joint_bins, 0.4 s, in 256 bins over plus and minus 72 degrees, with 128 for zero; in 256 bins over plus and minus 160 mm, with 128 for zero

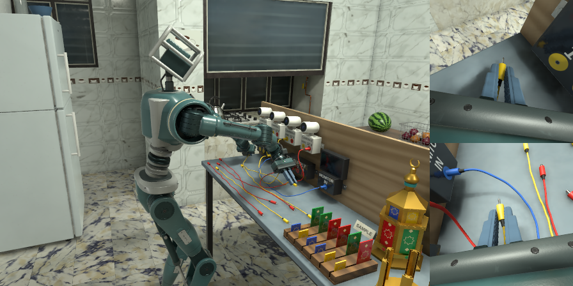R joints 77 10 -111 56 57 -102 -41, 555 -237 65, 7 -78 -62, -100 -8 -1, 11. L joints 78 26 -120 69 33 -67 -60, 634 305 32, 59 53 -61, 68 -74 1, 11. Torso joints 429. Base. Camera -339 -1305 663, 39 87 -29, 91 -41 0

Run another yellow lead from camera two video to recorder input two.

144 148 124 189 118 124 128 0 138 142 120 158 115 131 129 1 128 128 128 128
